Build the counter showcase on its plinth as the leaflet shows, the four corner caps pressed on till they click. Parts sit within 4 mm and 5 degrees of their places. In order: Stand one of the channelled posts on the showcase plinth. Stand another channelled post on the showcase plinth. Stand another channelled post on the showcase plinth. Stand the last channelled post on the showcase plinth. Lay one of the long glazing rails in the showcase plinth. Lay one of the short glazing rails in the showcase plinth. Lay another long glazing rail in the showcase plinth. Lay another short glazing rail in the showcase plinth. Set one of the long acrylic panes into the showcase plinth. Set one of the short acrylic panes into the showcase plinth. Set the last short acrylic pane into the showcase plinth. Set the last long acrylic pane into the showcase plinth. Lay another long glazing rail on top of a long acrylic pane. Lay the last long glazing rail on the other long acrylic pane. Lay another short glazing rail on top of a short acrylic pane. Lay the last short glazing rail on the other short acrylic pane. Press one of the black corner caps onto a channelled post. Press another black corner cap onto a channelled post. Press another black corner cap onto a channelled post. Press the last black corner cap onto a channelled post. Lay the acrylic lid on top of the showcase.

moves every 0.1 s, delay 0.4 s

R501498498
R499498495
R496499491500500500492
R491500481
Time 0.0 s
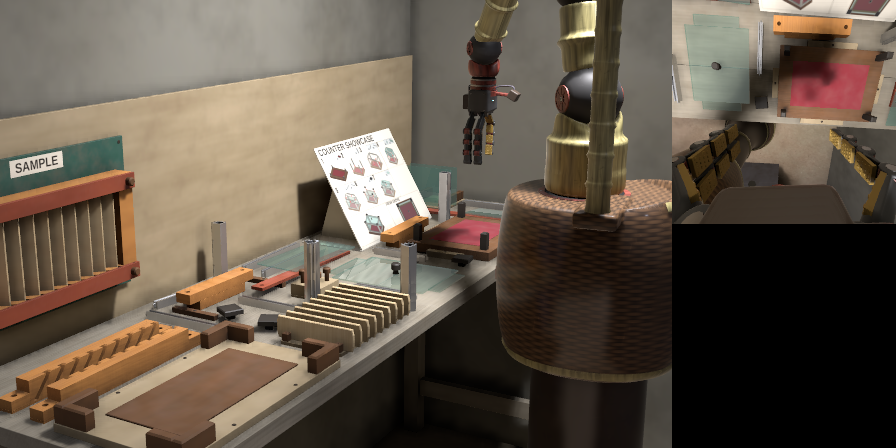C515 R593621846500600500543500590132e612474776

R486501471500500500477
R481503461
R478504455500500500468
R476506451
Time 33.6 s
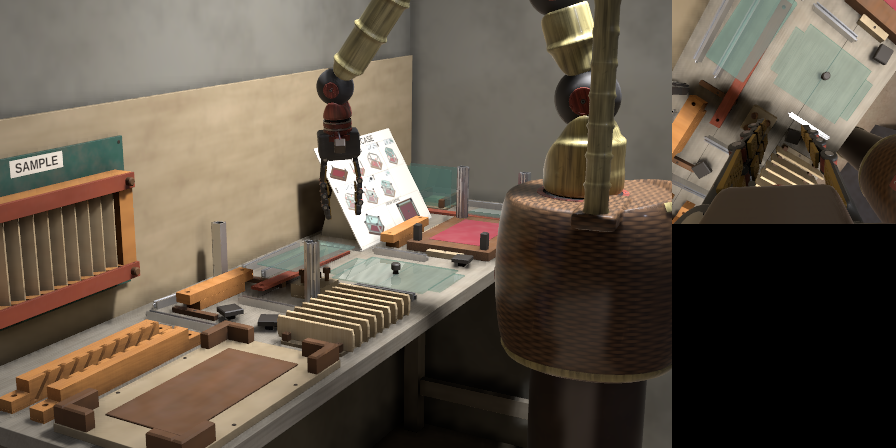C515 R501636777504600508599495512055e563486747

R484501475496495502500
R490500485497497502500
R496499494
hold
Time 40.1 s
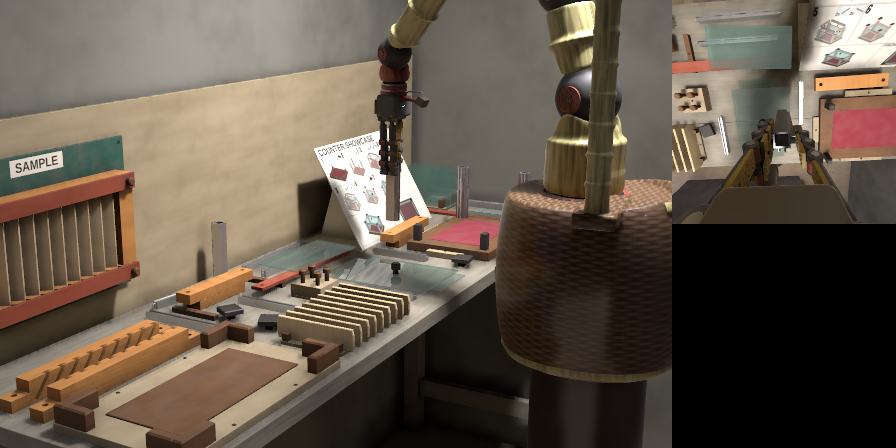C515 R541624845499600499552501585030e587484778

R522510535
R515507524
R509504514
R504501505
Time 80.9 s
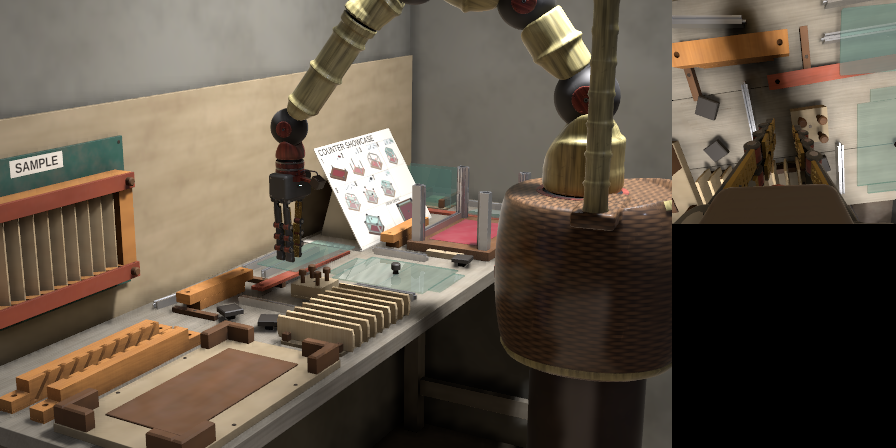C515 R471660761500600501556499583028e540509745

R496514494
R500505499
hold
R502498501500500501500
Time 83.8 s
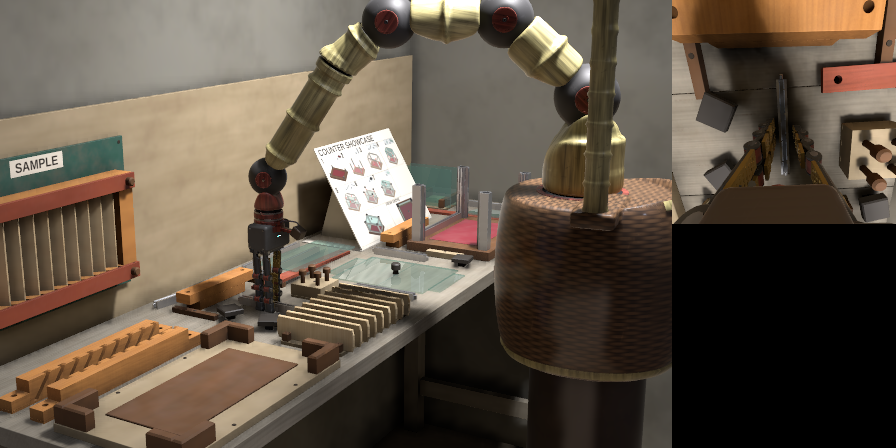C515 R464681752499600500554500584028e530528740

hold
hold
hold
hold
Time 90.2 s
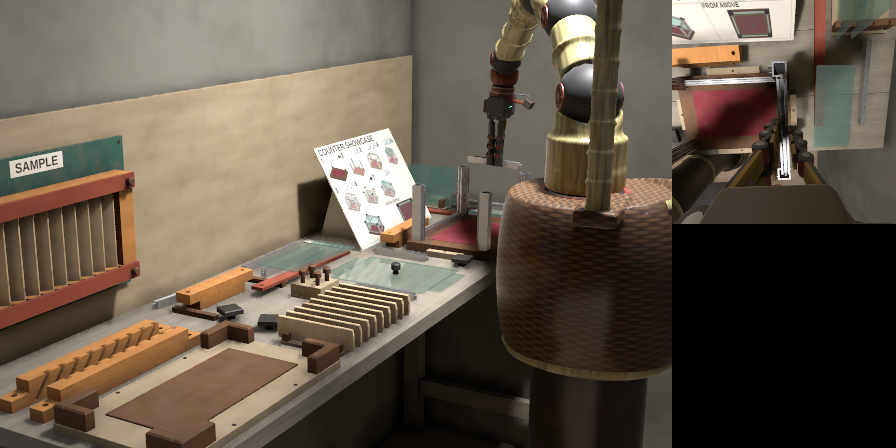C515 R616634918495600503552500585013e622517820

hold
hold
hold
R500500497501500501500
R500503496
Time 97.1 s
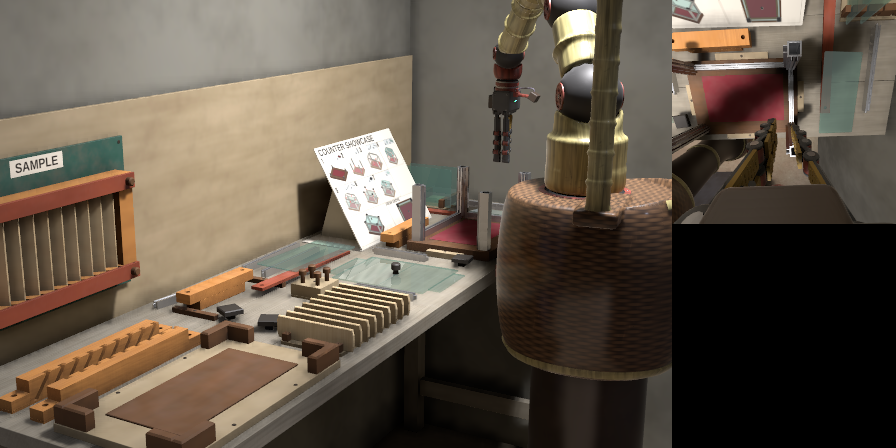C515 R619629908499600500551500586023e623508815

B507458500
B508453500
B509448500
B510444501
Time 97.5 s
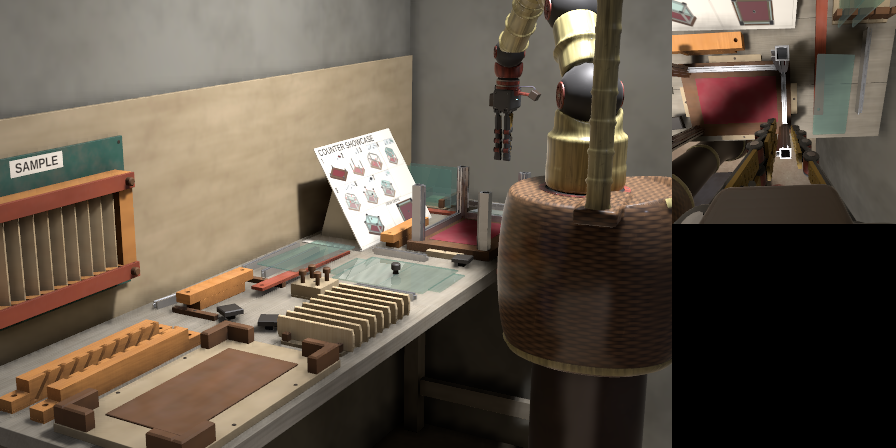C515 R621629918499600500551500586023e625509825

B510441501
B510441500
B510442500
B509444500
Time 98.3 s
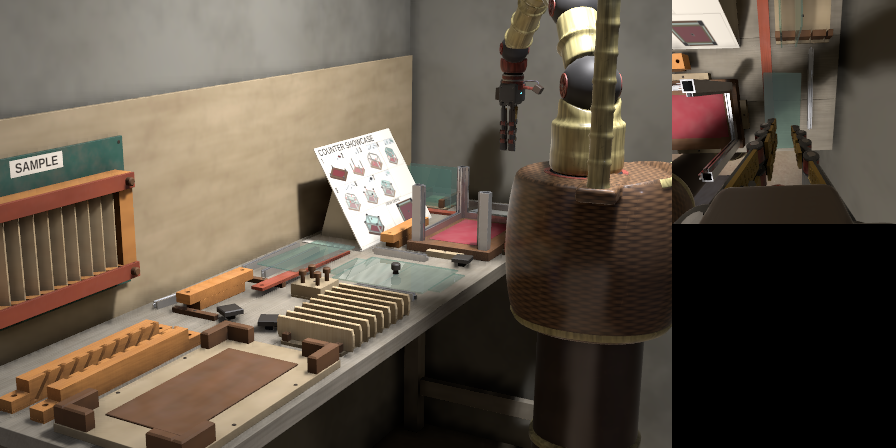C515 R634629964499600500551500586023e637508868

B504476500
B503484500
hold
hold
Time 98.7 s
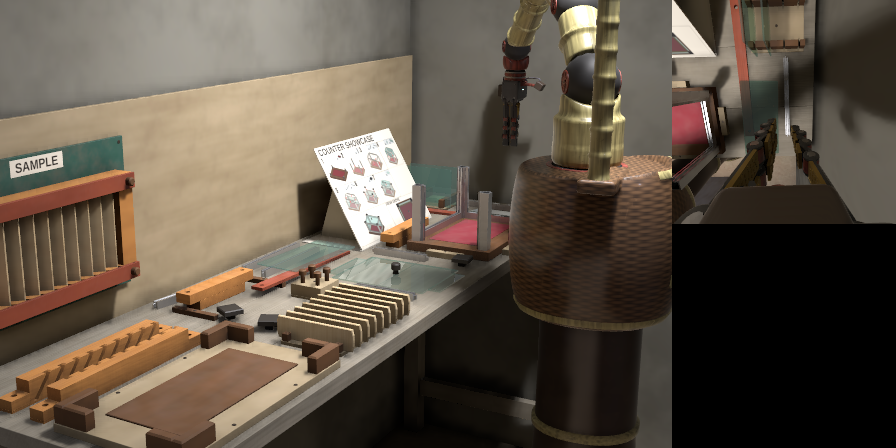C515 R638629978499600500551500586023e642507884

hold
hold
hold
hold
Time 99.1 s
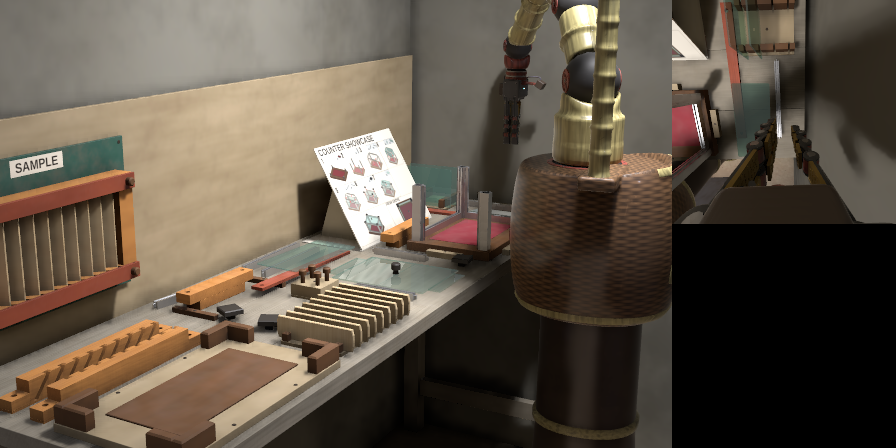C515 R639629982499600500551500586023e643507888

hold
hold
hold
R501503497
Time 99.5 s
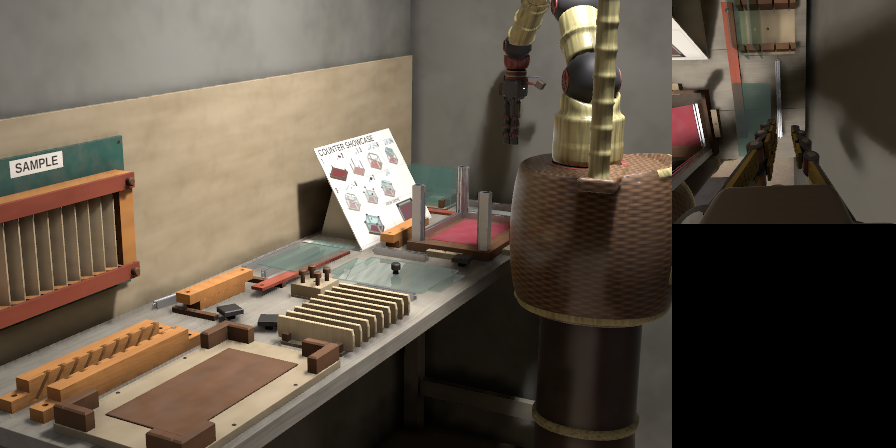C515 R639629982499600500551500586023e643508889

R502511496
R504523494
R506532493
R507542490
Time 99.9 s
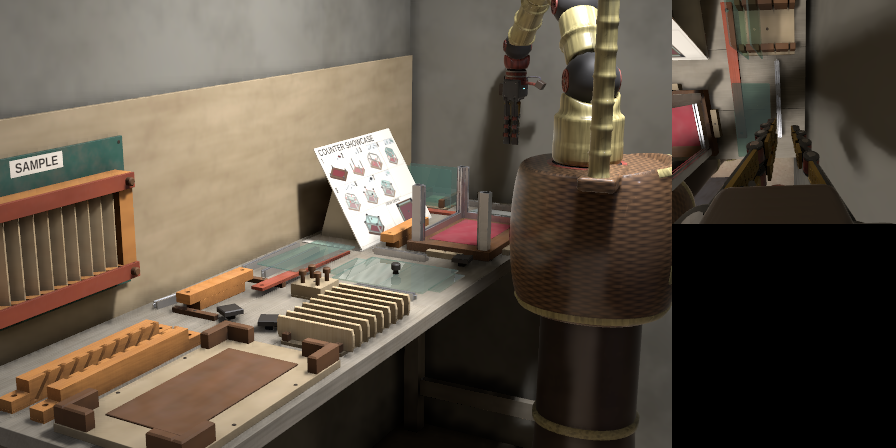C515 R639629982499600500551500586023e643508889

R507546489
R507549488
R506548488501500499500
R505543490
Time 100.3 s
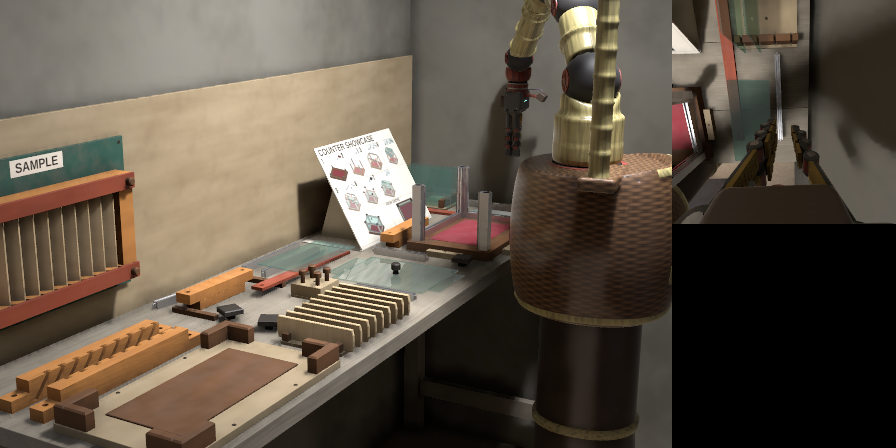C515 R641642980499600500551501586023e644514891

R504536491
R503525494
R502515495
R501505497
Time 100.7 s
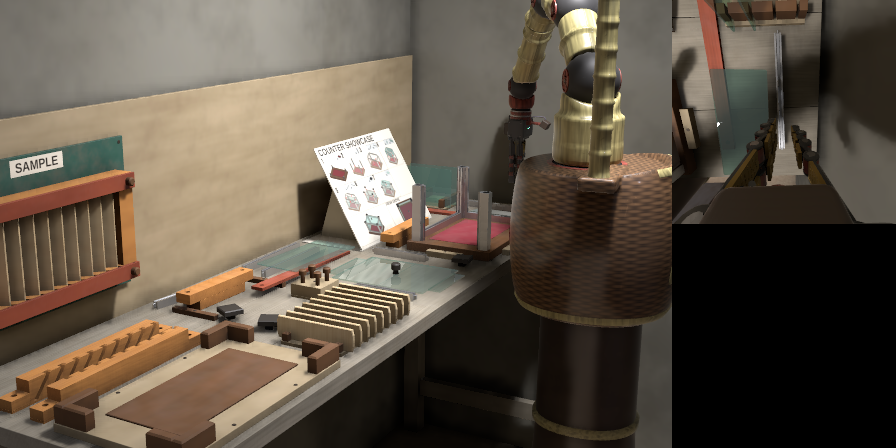C515 R643663975500600500551500586023e645524895

R500500498500500500500
hold
hold
hold
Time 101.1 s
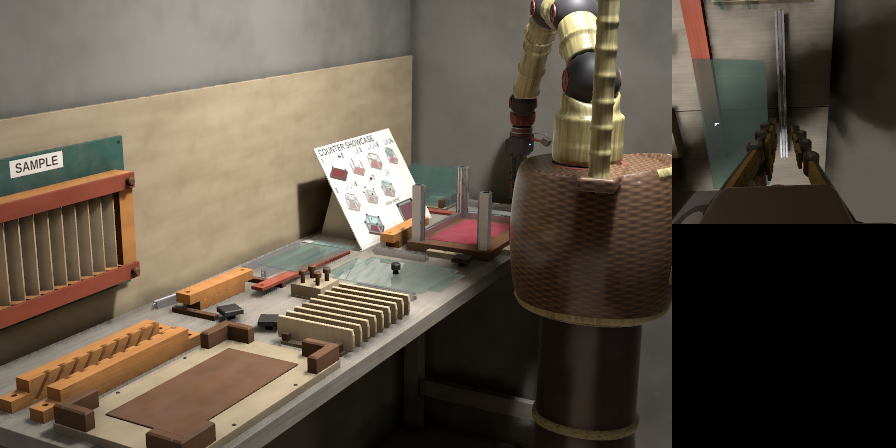C515 R644671974500600500551500586023e645528896

hold
R501498499
hold
hold
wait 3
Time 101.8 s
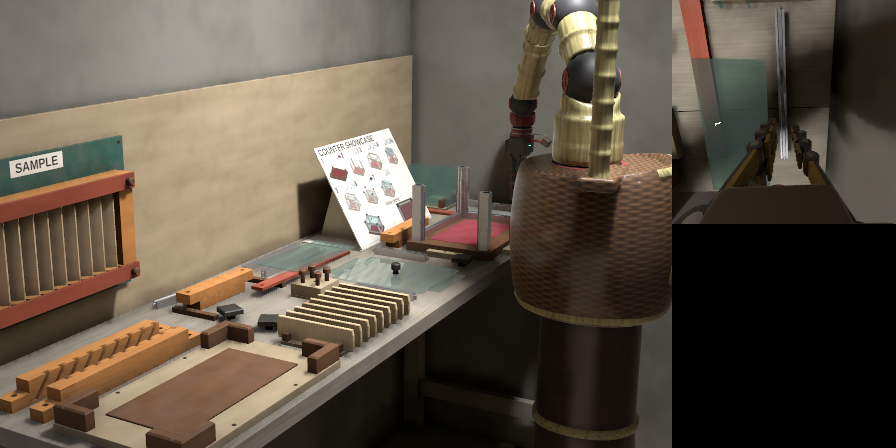C515 R644671974500600500551500586023e645529897

hold
R500507499500501500500
R499517498
R499523498500501500500
R499521498
R500511499
hold
R501497499
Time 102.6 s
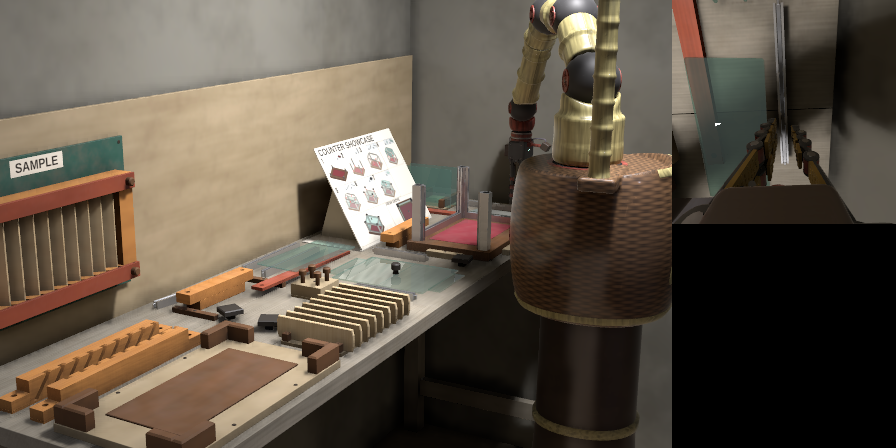C515 R644677974500600500552500585023e645533898

R501498498500500500477
hold
hold
hold
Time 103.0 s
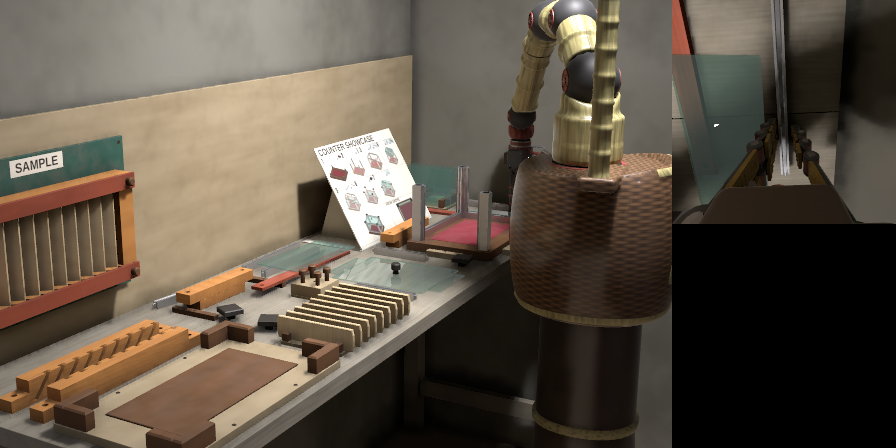C515 R644681974500600500552500585023e645536899

R500498498
hold
hold
hold
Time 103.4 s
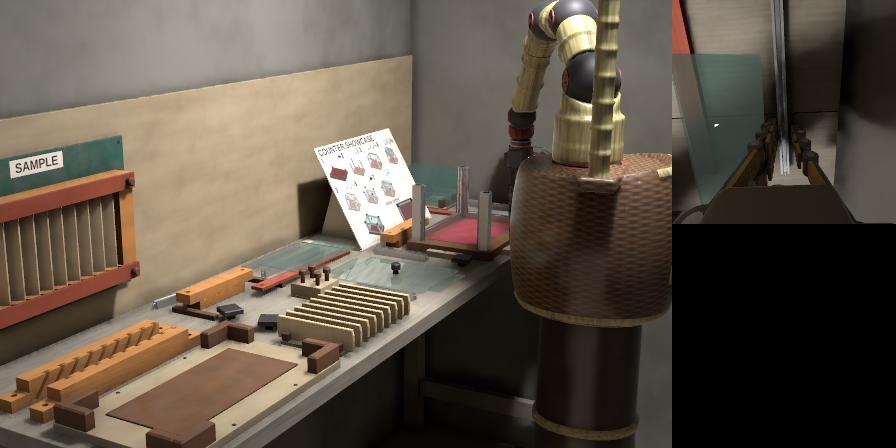C515 R644681974500600500552500585016e645536899

hold
hold
hold
hold
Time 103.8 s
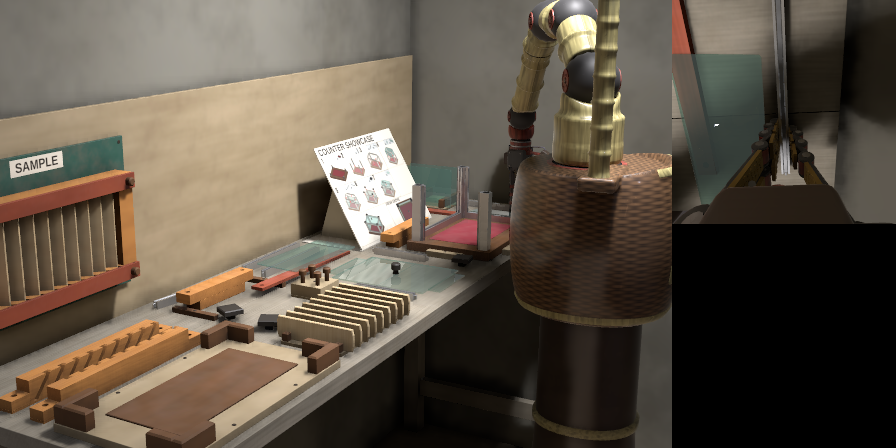C515 R644681974500600500552500585013e645536899

R501492499
R501485499
R500475499
R501469497500499500500
R503462493500495500500
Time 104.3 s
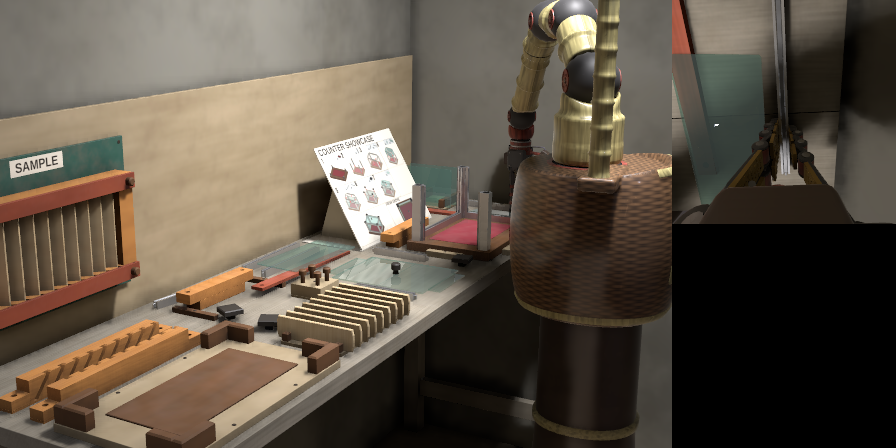C515 R644680974500600500552500585013e645535899

R506459488500492500500
R510457480500488501500
R513458473499484501500
R514460467499482500500
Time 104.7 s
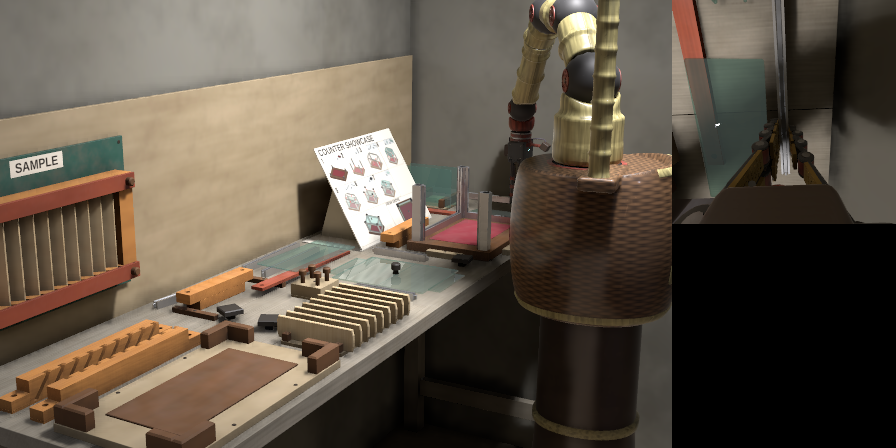C515 R644671973500600500551500586013e645526896

R513462465499481500500
R511465463499481500500
R510467462498480500500
R507469462498480500500
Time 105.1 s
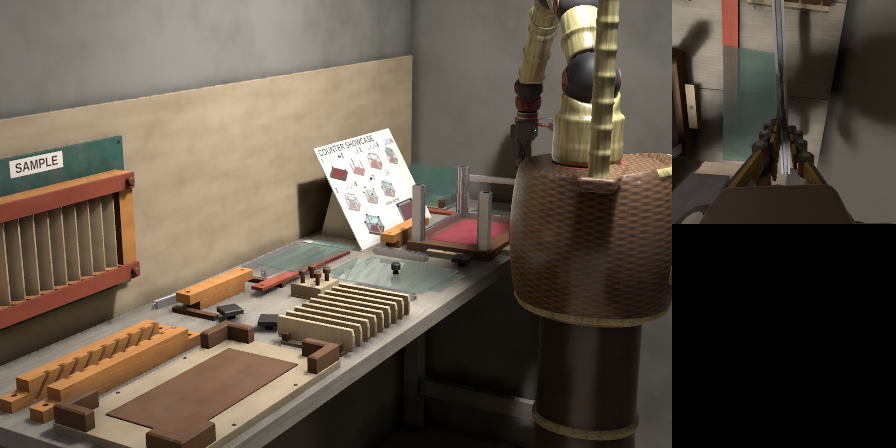C515 R649652963500600501531500595013e648509886

R504470462499480500500
R500472461499481501500
R496474461499481501500
R491477460499480501500
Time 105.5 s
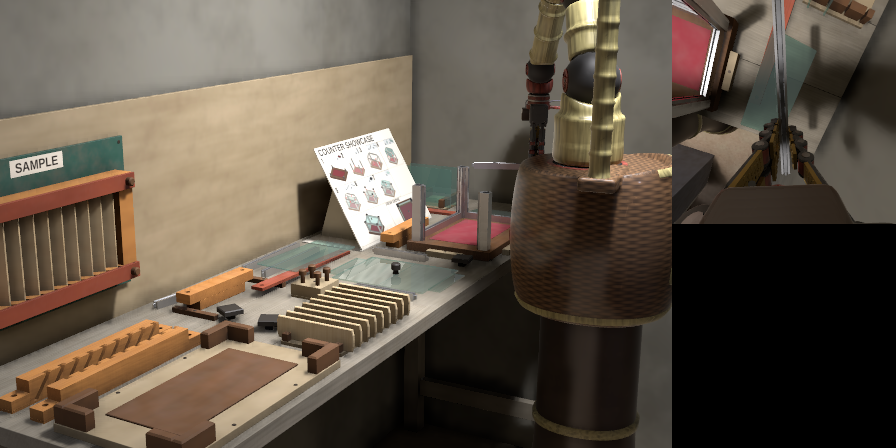C515 R652639949500600500504500600013e649495874

R486480460499480500500
R482484461499480500500
R478488461499480501500
R474493461499480501500
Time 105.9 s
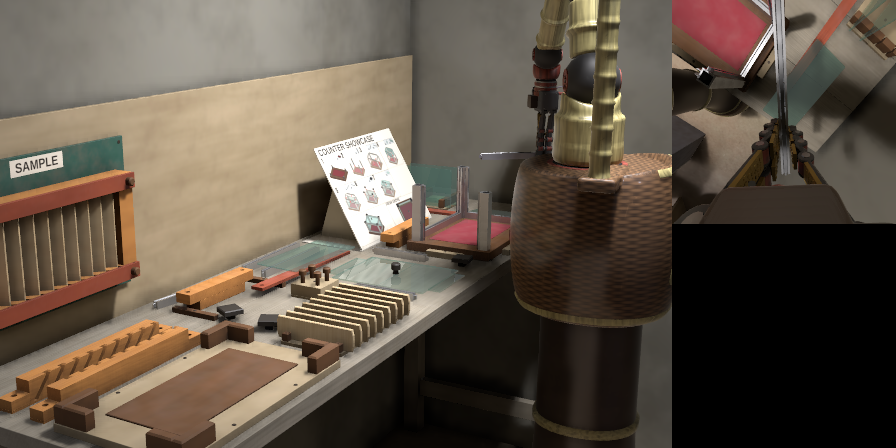C515 R651629933499600499476500597013e649483860

R472497462499481501500
R471502461499481501500
R471506460499481501500
R472510459499481501500
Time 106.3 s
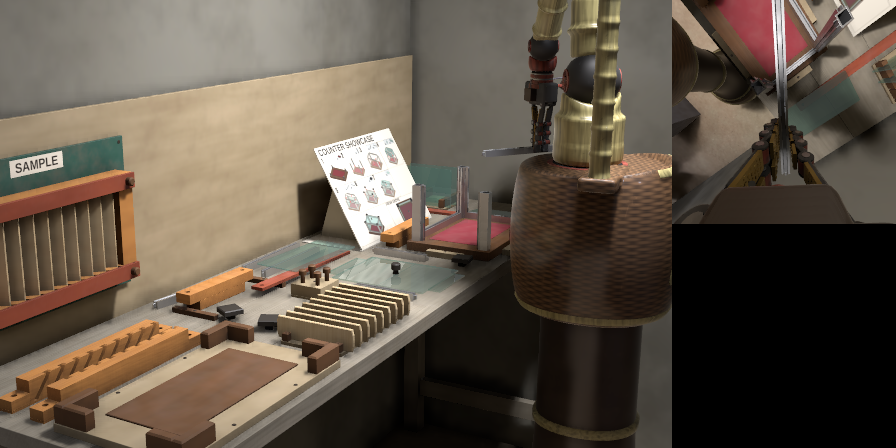C515 R642624918499600499450500587013e645476848

R474513458499482502500
R479514461499484502500
R485514465500487502500
R491510475500491501500
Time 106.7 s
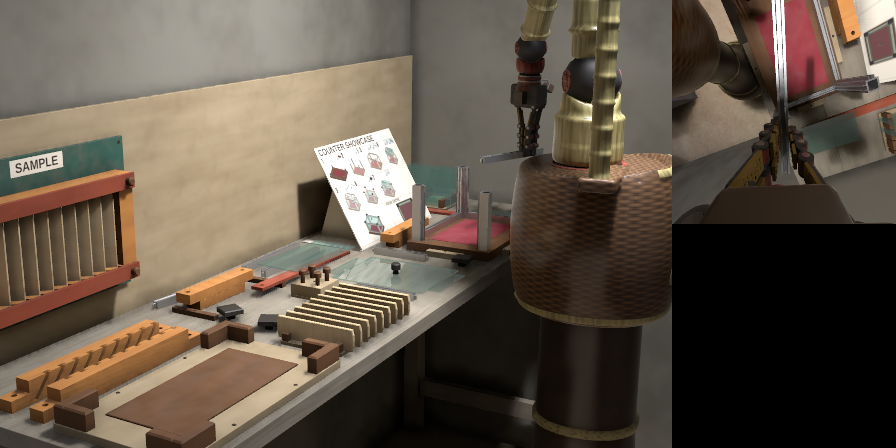C515 R631626904499600498431501572013e640473841

R496506483500494501500
R499502492
hold
hold
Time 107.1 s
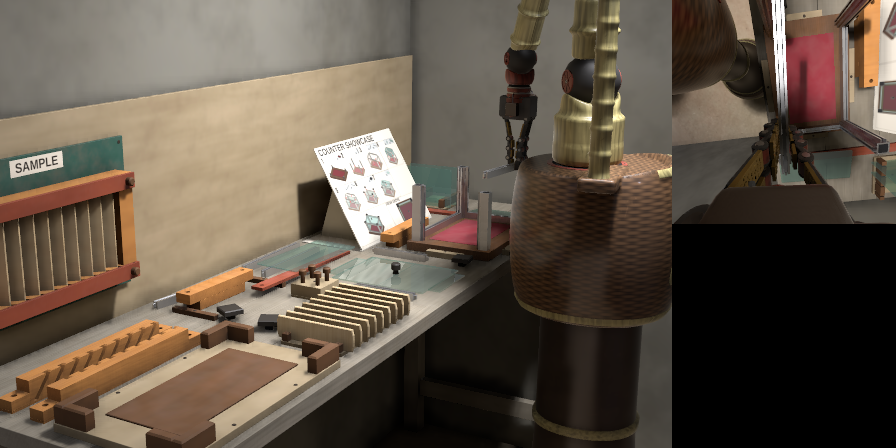C515 R623632889498600498417500556013e637474837

hold
hold
hold
hold
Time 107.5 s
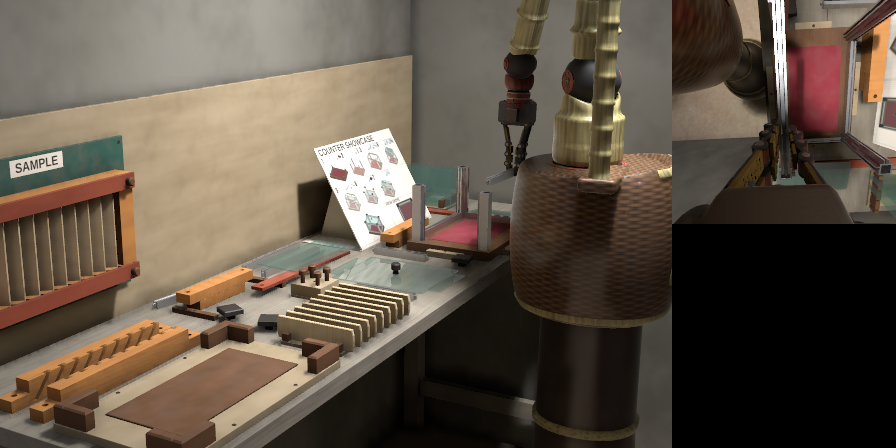C515 R622634886498600497415500553013e636474837

R501500498499499499500
R501501497
R500501498499499499500
hold
R501502498
R501504498
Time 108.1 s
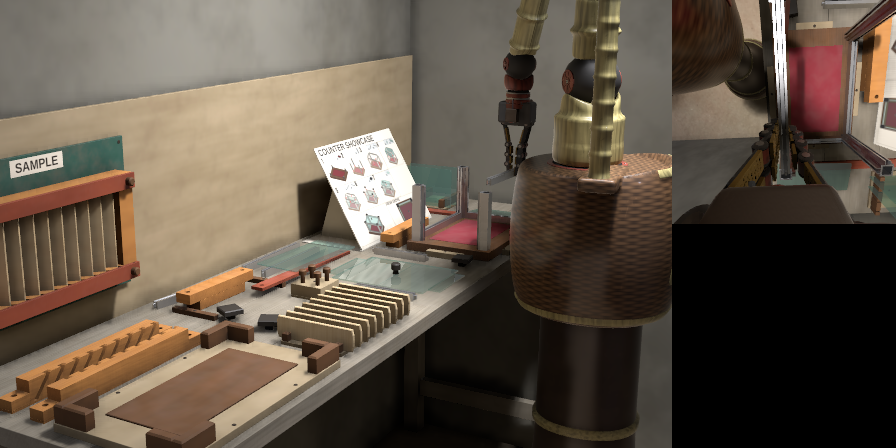C515 R622634886499600496415501552013e636474838

R502504500
R502501502
R502501500501500500500
R501502498502500499500
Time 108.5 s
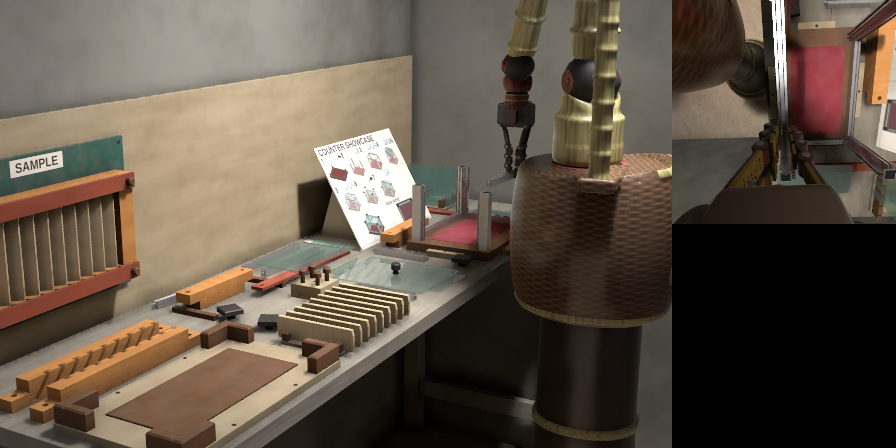C515 R622636886499600496414502552013e636475839

R500504497502500498500
R499505498502500499500
R500512498
R501520499501500500500
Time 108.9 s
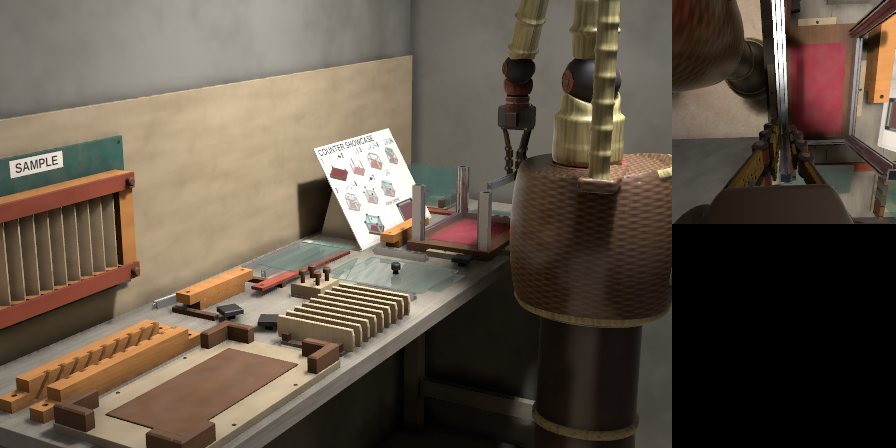C515 R622637887500600497414501552013e635476840

R501530499
R500535499
R500539498
R500539498
